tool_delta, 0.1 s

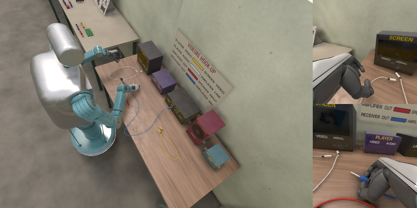R -54 1199 857, -9 83 55, 98 -1 18, 6, tips 17 31 106, 18 61 108, 6 43 74. L -191 1080 1068, 62 77 -15, -24 0 -97, 15, tips 17 -26 106, 17 -68 108, 6 -44 74. Base. Camera 1196, 11 86 50, 99 -13 0

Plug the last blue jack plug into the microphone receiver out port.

R499500501497500503496t500502500i501495500m500500500 L500500500500500500501t500501500i500500500m500500500 B500500500
